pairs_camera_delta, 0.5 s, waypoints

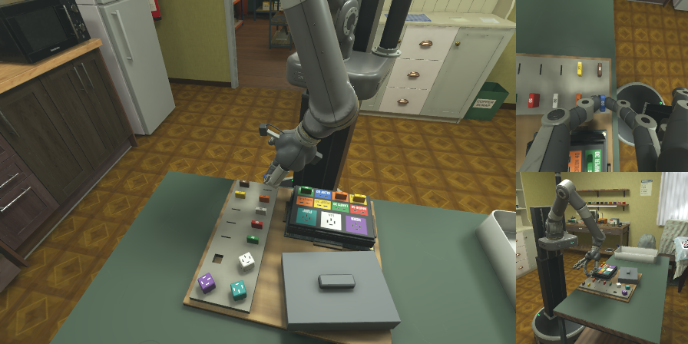R 34 10 714, -42 51 75, 26 -72 64, 2, tips 0 -13 175, 30 119 162, 0 13 177, -30 118 163. Base. Camera 580, -1 -74 -68

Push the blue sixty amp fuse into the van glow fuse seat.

position x=+84 y=-14 z=-55 rotation rx=+0.1 ry=+0.1 rz=+0.0 grip=-2 thumb thumb_x=+0 thumb_y=+21 thumb_z=-10 index index_x=+0 index_y=-15 index_z=+10 middle middle_x=+0 middle_y=-32 middle_z=-17 ring ring_x=+0 ring_y=-8 ring_z=+6 | base forward=+0 left=+0 turn_left=+0.0
